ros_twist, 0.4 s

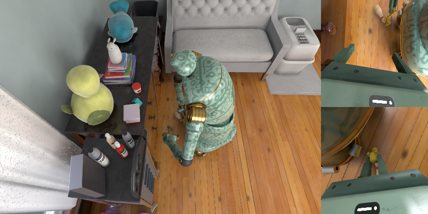R 241 -164 132, -19 46 -87, 81 57 13, 17. L 364 127 311, -7 -55 -83, -99 15 -1, 110. Camera 318 780 1833, 9 -53 -84, -100 -7 -6

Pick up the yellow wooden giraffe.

right_twist: {linear: {x: 0.000, y: 0.000, z: -0.011}, angular: {x: 0.00, y: 0.00, z: 0.00}}
right_gripper: {position: 0.000}
left_twist: {linear: {x: -0.001, y: 0.000, z: 0.000}, angular: {x: 0.00, y: 0.00, z: 0.00}}
left_gripper: {position: 0.110}
